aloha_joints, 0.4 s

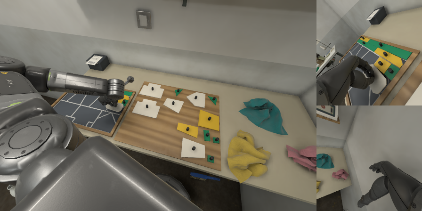R joints 159 58 -104 75 -94 115 -145, 347 -463 623, 1 0 -100, 87 -50 0, 96, tips 15 -12 123, 21 106 124, 4 106 125, -13 107 122, -28 104 102. L joints 85 87 -116 125 42 -92 136, 276 487 58, 0 3 -100, -5 -100 -3, 4, tips 15 -37 124, 24 -57 126, 6 -55 125, -10 -43 55, -22 -42 51. Torso joints 366. Base. Head 33 52. Camera 53 42 601, 51 34 -79, 55 -84 0
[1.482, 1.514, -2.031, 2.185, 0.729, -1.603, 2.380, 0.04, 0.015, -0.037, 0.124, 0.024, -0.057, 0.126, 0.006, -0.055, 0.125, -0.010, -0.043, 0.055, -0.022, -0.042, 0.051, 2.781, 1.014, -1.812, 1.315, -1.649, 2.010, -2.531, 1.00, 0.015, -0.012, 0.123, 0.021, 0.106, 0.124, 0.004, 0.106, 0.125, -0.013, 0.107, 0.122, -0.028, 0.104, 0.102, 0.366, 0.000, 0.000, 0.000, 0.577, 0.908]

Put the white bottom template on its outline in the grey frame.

[1.446, 1.497, -2.048, 2.143, 0.718, -1.574, 2.423, 0.00, 0.017, -0.051, 0.119, 0.022, -0.048, 0.122, 0.006, -0.050, 0.123, -0.010, -0.044, 0.055, -0.022, -0.042, 0.051, 2.782, 1.014, -1.812, 1.315, -1.649, 2.010, -2.531, 1.00, 0.015, -0.012, 0.123, 0.021, 0.106, 0.124, 0.004, 0.106, 0.125, -0.013, 0.107, 0.122, -0.028, 0.104, 0.102, 0.366, 0.000, 0.000, 0.000, 0.576, 0.907]
